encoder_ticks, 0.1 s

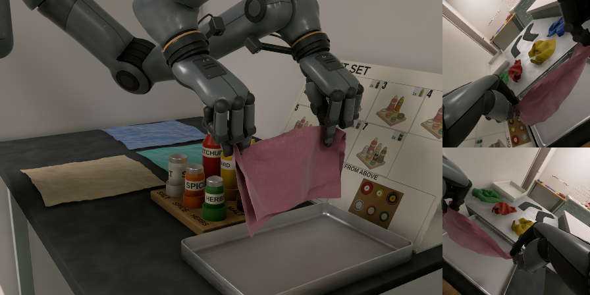R joints 87 31 -83 90 -124 86 -64, 550 47 185, 5 14 -99, 84 -54 -3, 0, tips 13 45 120, 24 52 123, 6 45 63, -14 43 56. L joints 34 27 -14 90 40 -77 -17, 672 197 174, 7 9 -99, -77 64 0, 0, tips 10 -43 123, 24 -48 124, 6 -45 63, -14 -43 56. Torso joints 709. Base. Camera 750 -622 390, -29 91 -28, 95 31 1
3041,2405,1104,3070,634,3023,1317,0,13,45,120,24,52,123,6,45,63,-14,43,56,2431,2350,1884,3077,2507,1169,1859,0,10,-43,123,24,-48,124,6,-45,63,-14,-43,56,709,0,0,2048

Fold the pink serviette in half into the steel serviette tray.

3042,2402,1104,3073,634,3027,1323,0,20,62,113,23,34,113,6,45,63,-13,42,57,2425,2351,1885,3084,2507,1168,1859,0,19,-62,116,22,-30,115,6,-45,64,-13,-42,56,709,0,0,2048
